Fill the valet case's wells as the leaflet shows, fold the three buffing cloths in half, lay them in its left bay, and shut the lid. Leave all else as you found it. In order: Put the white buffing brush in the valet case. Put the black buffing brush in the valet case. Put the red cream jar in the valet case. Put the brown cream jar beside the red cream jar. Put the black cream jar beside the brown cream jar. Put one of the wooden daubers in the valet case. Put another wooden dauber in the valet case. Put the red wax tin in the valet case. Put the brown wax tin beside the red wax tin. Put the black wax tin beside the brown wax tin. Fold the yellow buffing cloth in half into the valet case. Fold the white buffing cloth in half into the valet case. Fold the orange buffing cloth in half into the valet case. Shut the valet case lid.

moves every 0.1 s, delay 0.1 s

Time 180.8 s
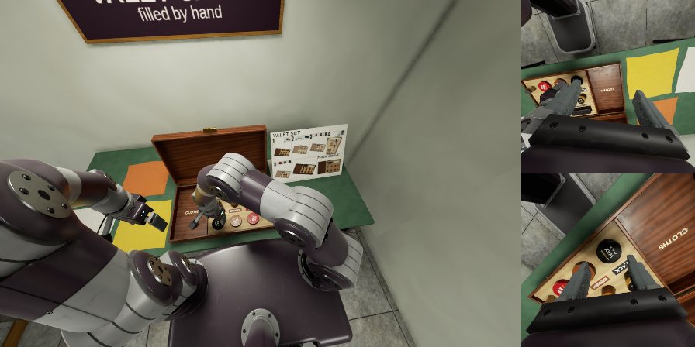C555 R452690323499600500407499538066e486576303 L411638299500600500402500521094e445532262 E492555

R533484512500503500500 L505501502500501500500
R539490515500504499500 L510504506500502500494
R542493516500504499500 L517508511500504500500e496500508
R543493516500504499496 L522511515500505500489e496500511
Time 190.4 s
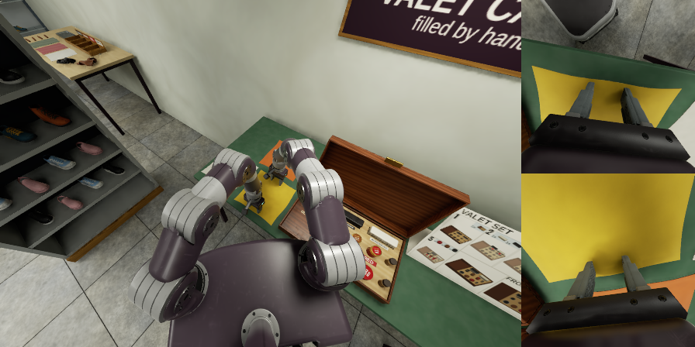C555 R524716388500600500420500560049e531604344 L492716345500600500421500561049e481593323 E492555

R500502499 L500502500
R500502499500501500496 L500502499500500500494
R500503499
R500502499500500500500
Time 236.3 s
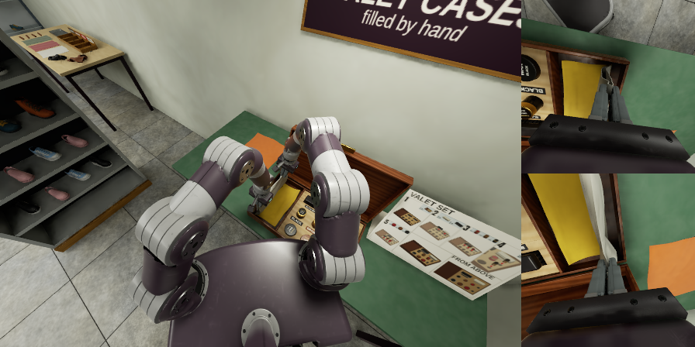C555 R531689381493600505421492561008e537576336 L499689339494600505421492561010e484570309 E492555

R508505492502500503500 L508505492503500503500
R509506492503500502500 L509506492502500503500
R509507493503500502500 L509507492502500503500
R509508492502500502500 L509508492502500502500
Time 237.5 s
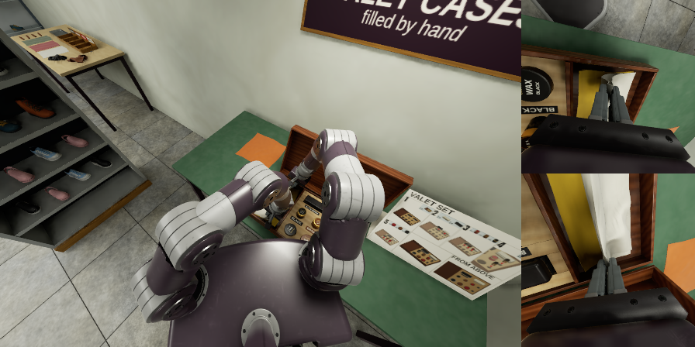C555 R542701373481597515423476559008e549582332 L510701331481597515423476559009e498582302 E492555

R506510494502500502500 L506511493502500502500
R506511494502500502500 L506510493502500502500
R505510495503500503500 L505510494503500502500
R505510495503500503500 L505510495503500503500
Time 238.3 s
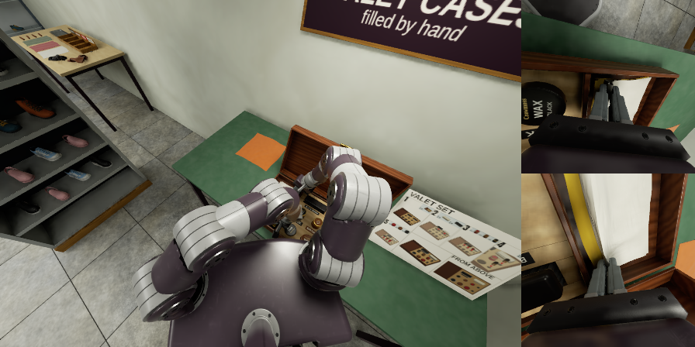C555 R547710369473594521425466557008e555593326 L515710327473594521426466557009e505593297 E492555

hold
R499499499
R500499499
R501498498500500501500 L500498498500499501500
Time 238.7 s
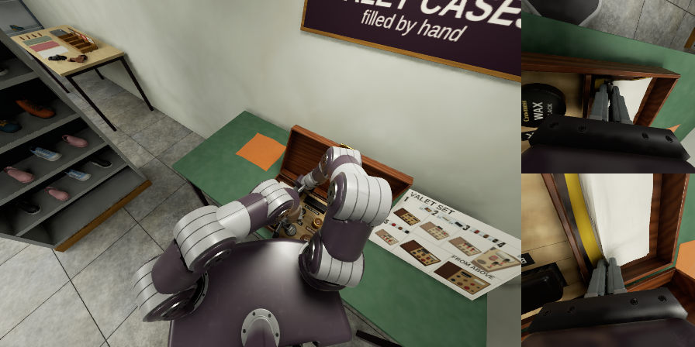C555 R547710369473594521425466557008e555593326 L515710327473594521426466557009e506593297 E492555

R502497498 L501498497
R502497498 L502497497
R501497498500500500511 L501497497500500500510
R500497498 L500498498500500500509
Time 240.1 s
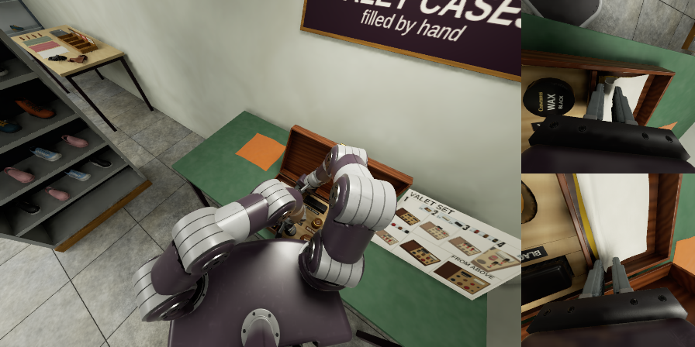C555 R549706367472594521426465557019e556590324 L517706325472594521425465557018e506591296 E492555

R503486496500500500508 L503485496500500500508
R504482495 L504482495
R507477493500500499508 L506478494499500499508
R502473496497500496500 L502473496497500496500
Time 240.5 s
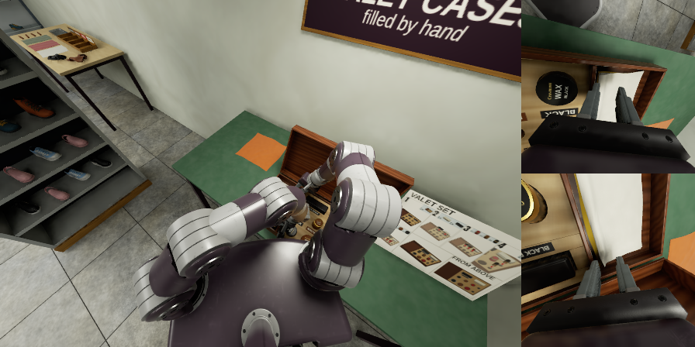C555 R551699366472594521426465557038e558585321 L519699323473594521425466557038e506585293 E492555

R495470502494500492507 L495470502494500492507
R487469508492500490500 L488469508492500490500
R483470511491500489504 L483470512492499489504
R481472513491500490500 L481472513492499490500
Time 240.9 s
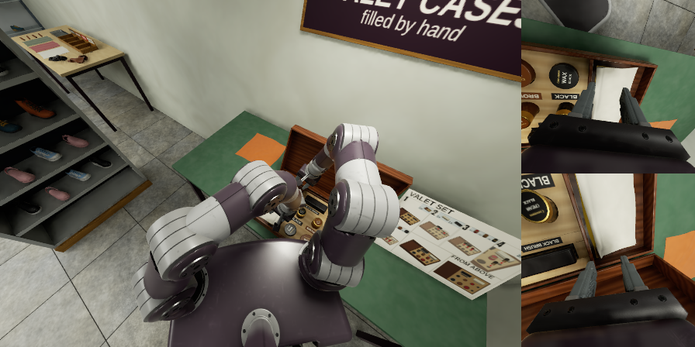C555 R549687368483598513423478560049e553572324 L517687326484598513422480560049e499573295 E492555

R481475513492500491500 L481475513493500491500
R483480511493500491500 L483480511493500492500
R485486509494500492500 L486486509494500493500
R491492505497500495500 L491493505497501495500
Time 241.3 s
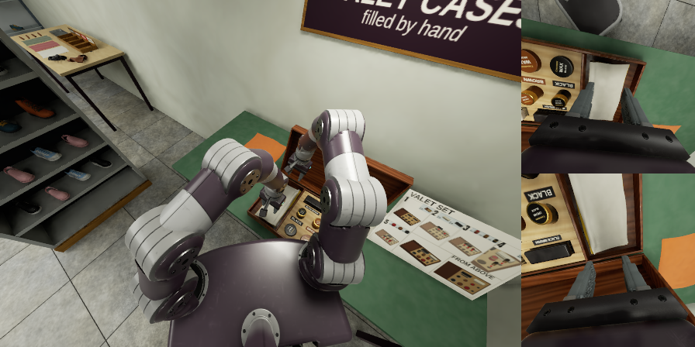C555 R542678373497600502421496561049e544565328 L510678331497600502420497560049e487563300 E492555

L496497502
L499499499500500500500
hold
R499499499 B501501500
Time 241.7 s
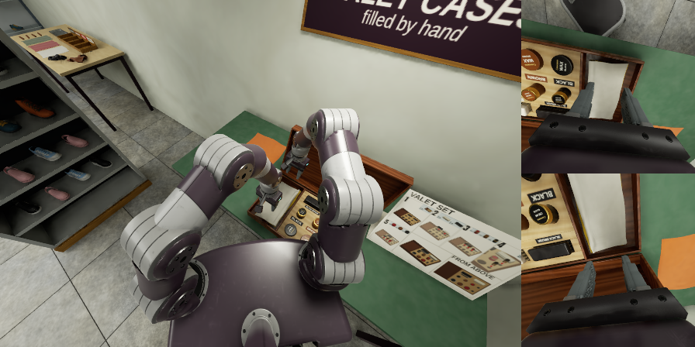C555 R541677374500600500421500561049e541565329 L508677332500600500420500561049e484561301 E492555

B506506500
B515515500
B525525500
B533534500
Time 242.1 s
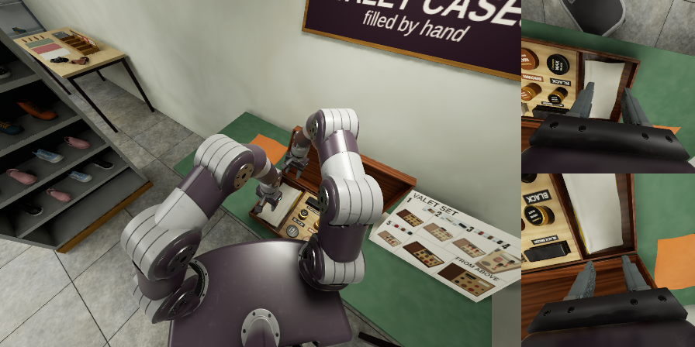C555 R539676375499600501421499561049e540565330 L507676333500600501420499561049e483561302 E492555

B539540500
B543542500
B543542500
B539538499
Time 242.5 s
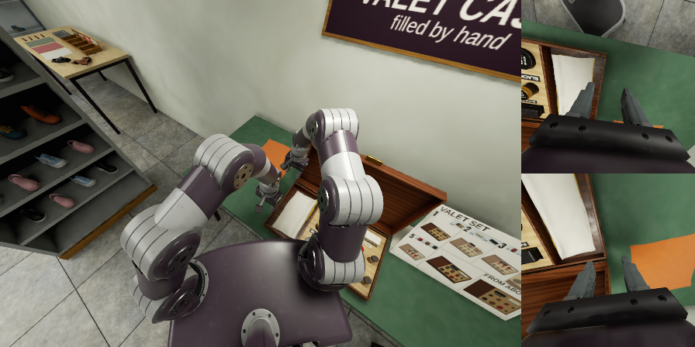C555 R540676374500600500421500561049e541565329 L508677332500600500420500560049e484561301 E492555

R502499498 B532532499
B523523500
B512513501
B507504500
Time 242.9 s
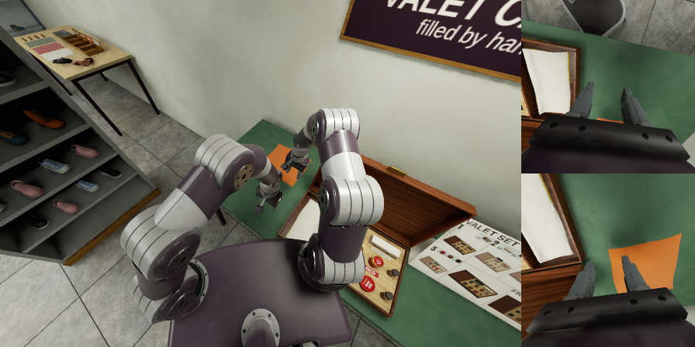C555 R541677373500600500421500561049e544565327 L509677331501600500420501561049e486561299 E492555

B511500500
B523499500
B535500500
B546500500
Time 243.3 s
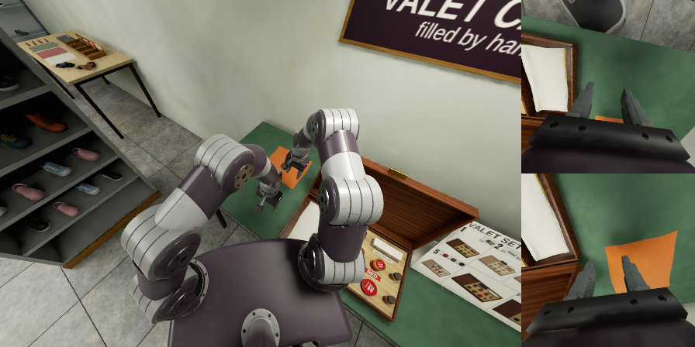C554 R540676376499600501421499561049e540565330 L508676334500600501420499561049e483561303 E492555

B554500500
B559500499
B560500499
B558500500
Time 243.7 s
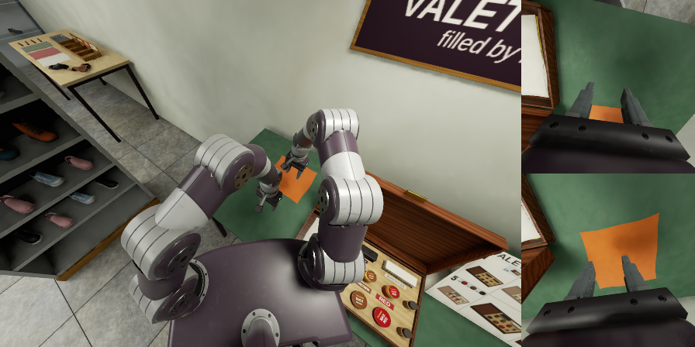C555 R541677374500600500421500561049e542565326 L508677332500600500420500561049e484562298 E492555

B554500500
B547500500
B539500500
B528500500
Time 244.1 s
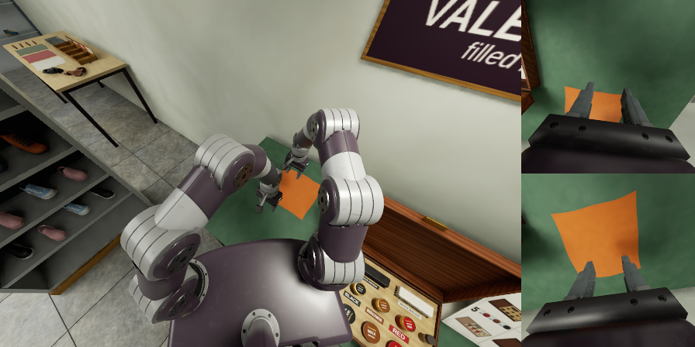C555 R541677373500600500421500561049e542565325 L508677331500600500420500561049e484561298 E492555

B515500500
hold
L500498496
hold
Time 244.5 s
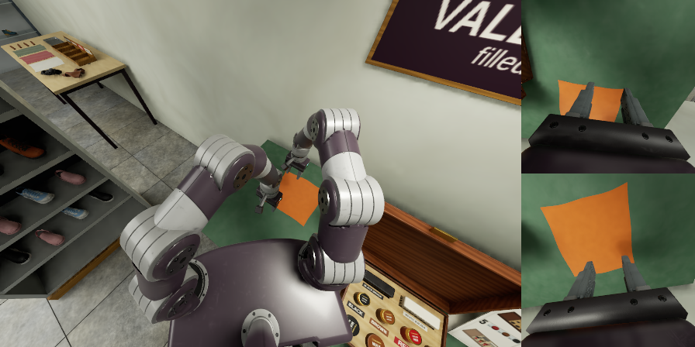C555 R541677373500600500421500561049e541565328 L508677331500600500420500561049e484561300 E492555

hold
hold
hold
hold
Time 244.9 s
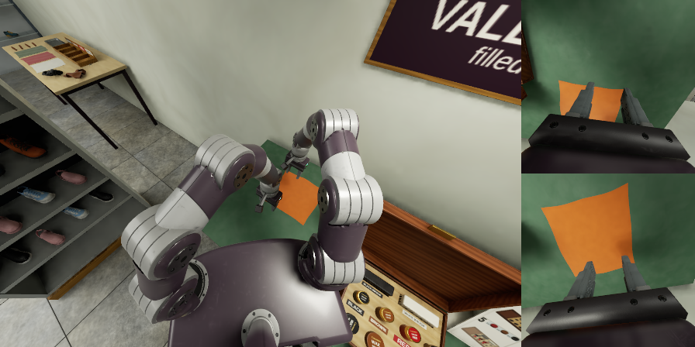C555 R540677374500600500421500561049e541565329 L508677332500600500420500561049e484562301 E492555

hold
hold
hold
R503504502 L503504502
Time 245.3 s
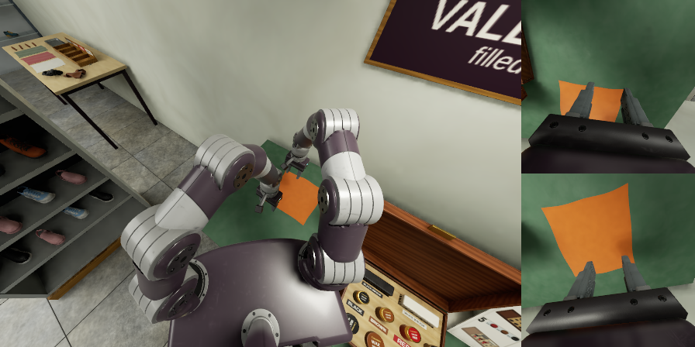C555 R540677374500600500421499561049e541565329 L508677332500600500420500561049e484561301 E492555

R507508505 L508509504
R512514508500499500500 L513514507
R516518510 L517518510500499500500
R521524512 L522524512
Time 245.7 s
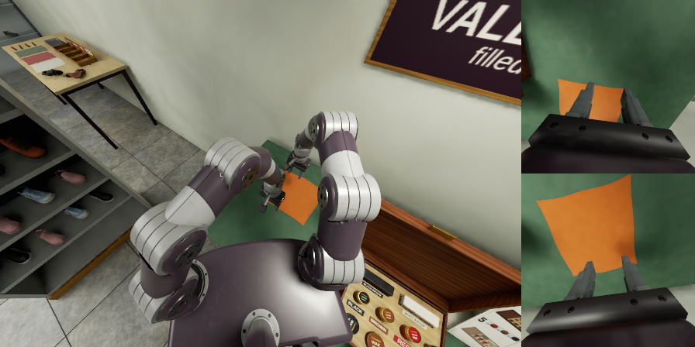C555 R544681377499600500420500560049e543569332 L513681335500600500420500560049e486565303 E492555

R525528515501499499500 L526528514
R526530517501498499500 L528530516501499499500
R526530517 L527531515501498499500
R524531515500499499500 L526531514
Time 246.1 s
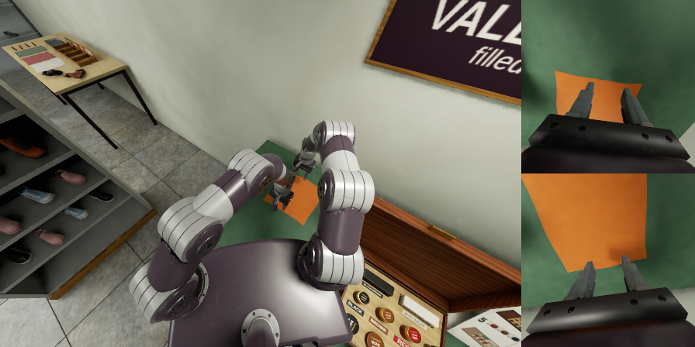C555 R554694383500600500419500559049e549580338 L524693341500600500419500559049e494579308 E492555

R522531513 L523531513
R514530508501499500500 L515530508
R506527504 L507528503
R501521501 L501523500
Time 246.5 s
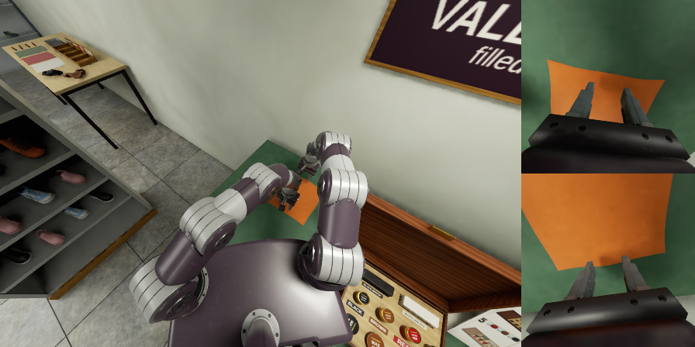C555 R562707388499600499418500558049e554595342 L532707345500600500419500558049e499596311 E492555

R499515499 L499516500
R499508499 L499508500
hold
L499499499500499500500
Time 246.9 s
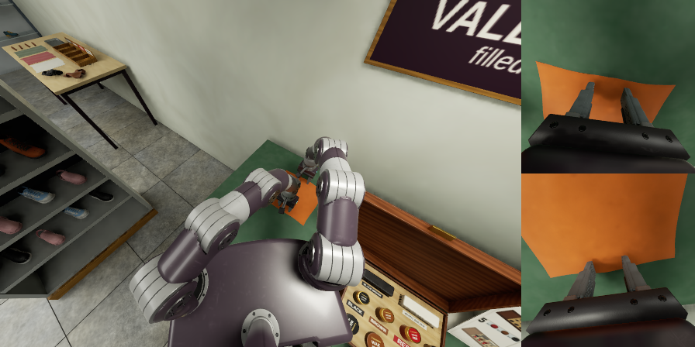C555 R563713388500600500418500558049e555602343 L532713346500600500419500558049e500603312 E492555

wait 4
R499498499
hold
hold
hold
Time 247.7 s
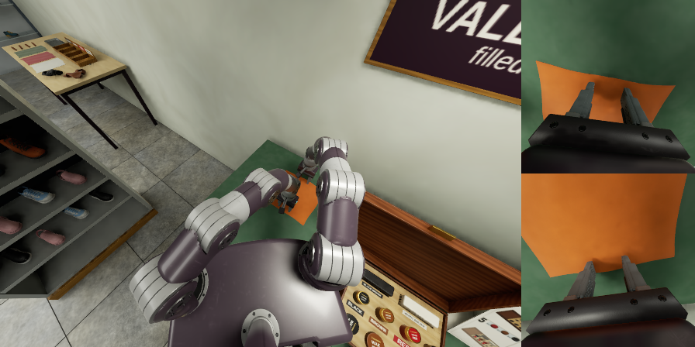C555 R562713389500600500418500558049e555602344 L532713346500600500418500558049e500603312 E492555

R499499499 L499500499
R498501499 L499501499
R498502499500500499500 L499502499
R498503499 L499503498
R498502498 L499503498
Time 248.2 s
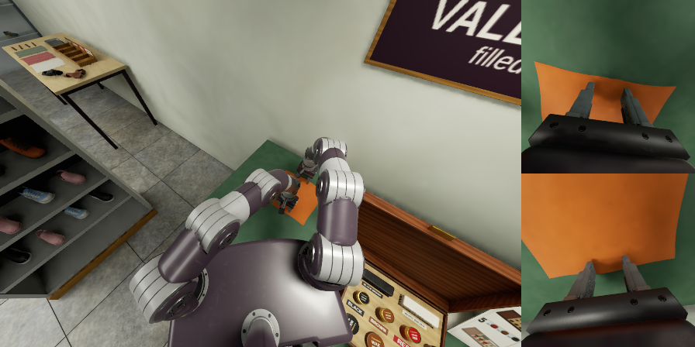C555 R562714389500600500418500558049e554603344 L532714346500600500418500558049e500603312 E492555

R499501498
L499500499
hold
R499499499 L499499499500501500500
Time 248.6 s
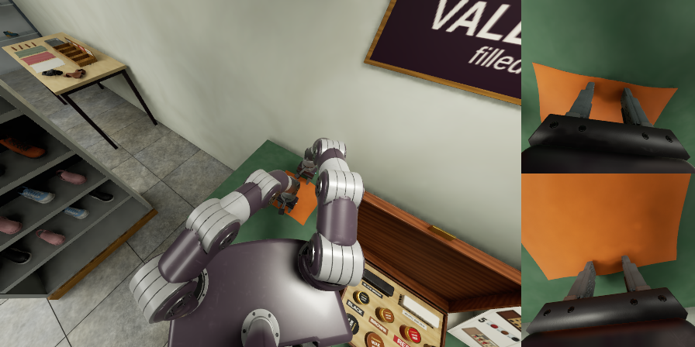C555 R562715388500600500418500558049e554603344 L532715345500600500418500558049e500604312 E492555

hold
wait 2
R500500499 L499500499
R500501499 L499502499
R499502499 L499503499
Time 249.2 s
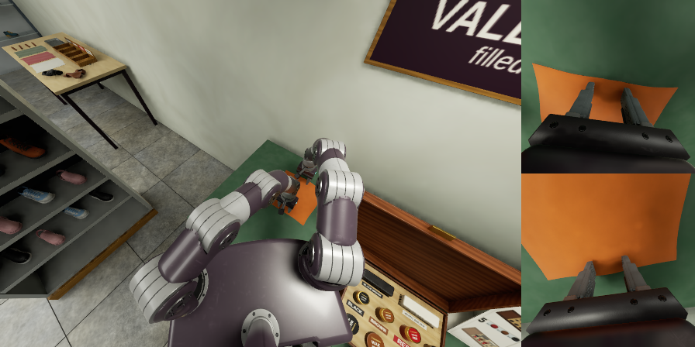C555 R562715388500600500418500558049e554604344 L532715345500600500419500558049e500604312 E492555

R499502499 L499503499
R499502499 L499502499
R499502499 L499502499
R499502499 L499502499
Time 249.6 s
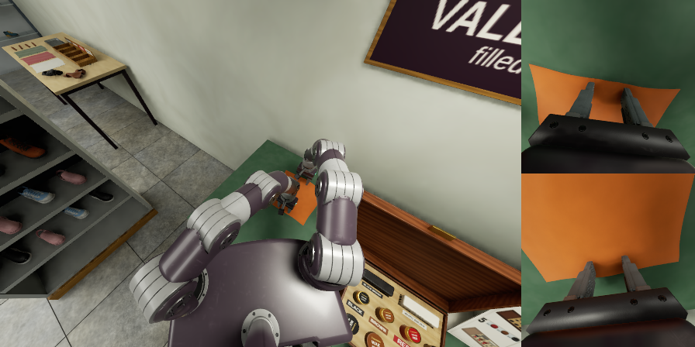C555 R562716388500600500418500558049e554605344 L532716345500600500419500558049e500606312 E492555

R499502499500500500493 L499502499500500500492
hold
hold
L499503499
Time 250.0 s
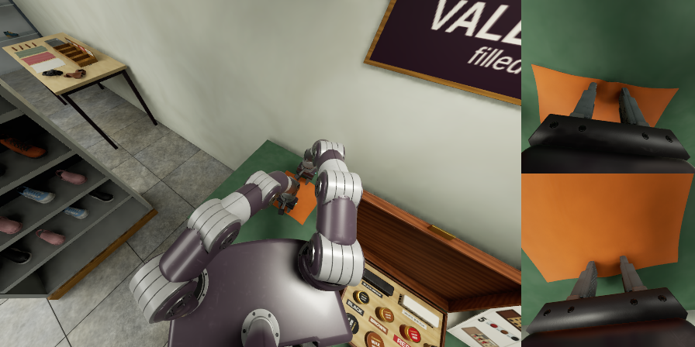C555 R562717389501600500418500558042e554606345 L532717346500600500419500558042e501606313 E492555

R500502499500500500494 L499502499500500500495
hold
R499502499500500500494 L499502499501500500494
R499501499 L499503499
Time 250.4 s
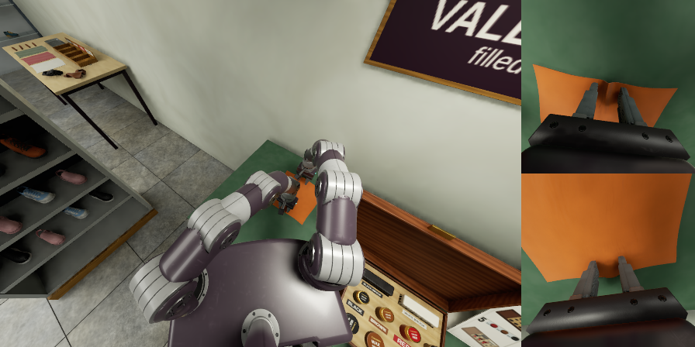C555 R562717389501600500418500558037e554606345 L532716346500600500419500558038e501606313 E492555

R499501499500500500494 L499503499500500500494
L499502499
R500502499500500500493 L498502499500500500493
hold
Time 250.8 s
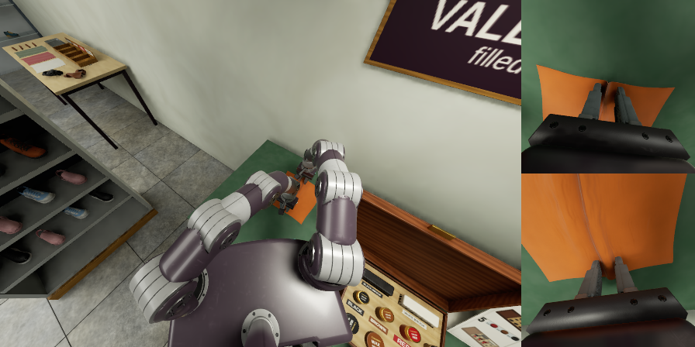C555 R562717389501600500418500558027e554606345 L532716346500600500419500558027e501606313 E492555

R499501499500500500495 L499502499500500500495
hold
R499502499500500500494 L499502498500500500494
hold
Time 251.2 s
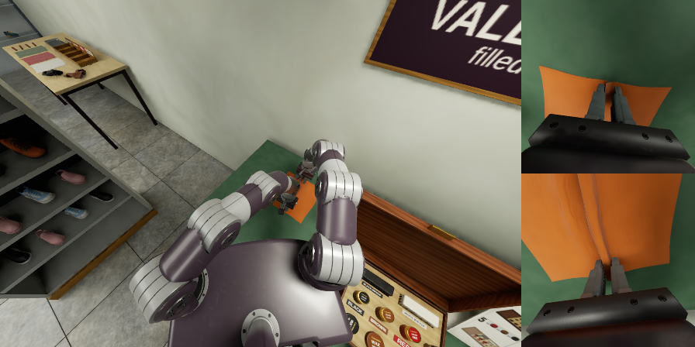C555 R562717389501600500418500558016e554606345 L532716346500600500419500558016e501606313 E492555

R500501498500500500495 L499502499501500499496
hold
R499502499500500500495 L498503499500500500500
R499502499500500500495 L498502499
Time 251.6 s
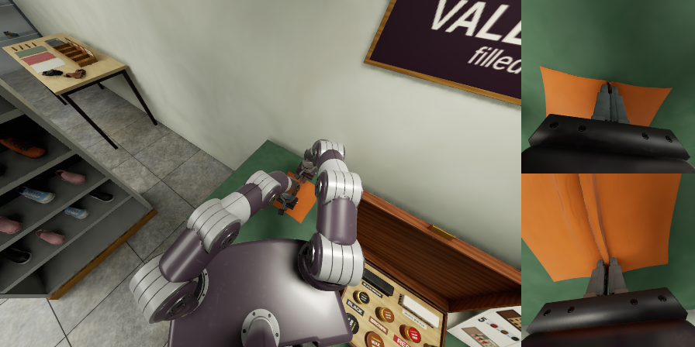C555 R562717389501600500418500558010e554606345 L532716346500600500419500558004e501606313 E492555

R499502499500500500495
L498502499500500500495
hold
R499501498
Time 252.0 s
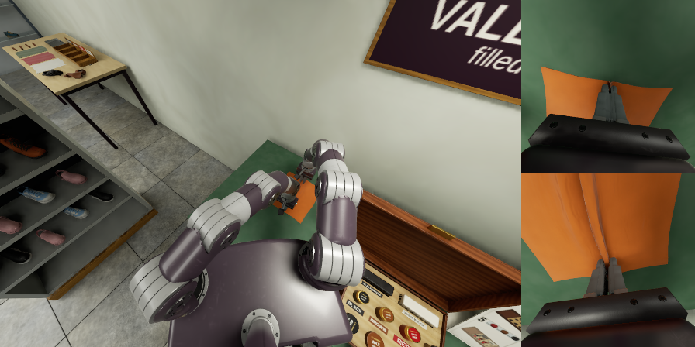C555 R562717389501600500418500558009e554606345 L532716346500600500419500558002e500606313 E492555

hold
hold
R499502499
hold
L498503499
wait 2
R499498498500501500500 L498499499
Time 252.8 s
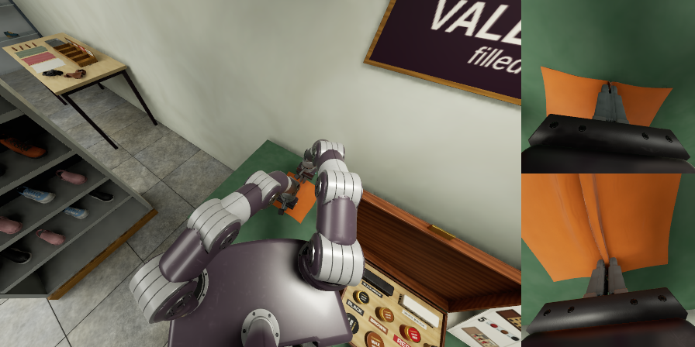C555 R562717389501600500418500558009e554606345 L532716346500600500419500558002e500606313 E492555

R499494498 L498496499
R499489499 L498490499
R500484499 L499484498
R500479498 L500479498
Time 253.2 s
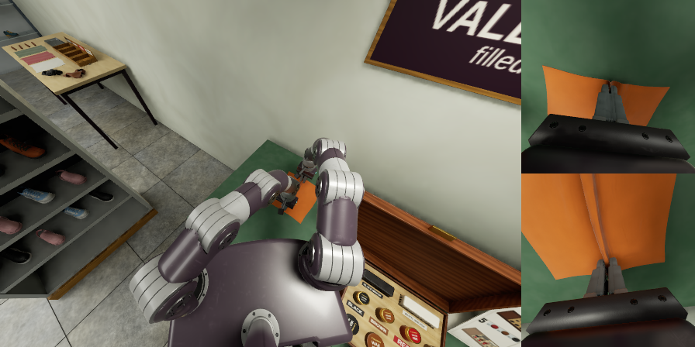C555 R562714388501600500419500558009e554603343 L532714345500600500419500558002e500604312 E492555

R499476498 L499477498
R499475499499500500500 L499476499
R499475499 L499476499
R500475499 L499476499
